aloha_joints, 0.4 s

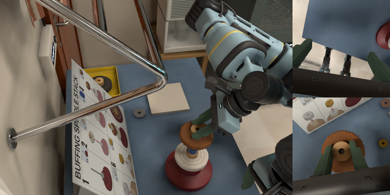R joints 149 43 -95 136 -96 102 115, 431 -206 217, 51 -27 -82, -45 -90 1, 33. L joints 149 22 -87 100 -61 98 -100, 428 57 276, 0 0 -100, 0 -100 0, 110. Torso joints 361. Base. Camera 730 188 828, -25 -65 -72, -94 34 2
[2.600, 0.390, -1.523, 1.744, -1.071, 1.715, -1.739, 1.00, 2.608, 0.755, -1.654, 2.379, -1.670, 1.785, 2.010, 0.30, 0.361, 0.000, 0.000, 0.000]

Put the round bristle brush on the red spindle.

[2.599, 0.389, -1.523, 1.743, -1.071, 1.715, -1.739, 1.00, 2.601, 0.760, -1.658, 2.388, -1.680, 1.783, 2.016, 0.00, 0.361, 0.000, 0.000, 0.000]
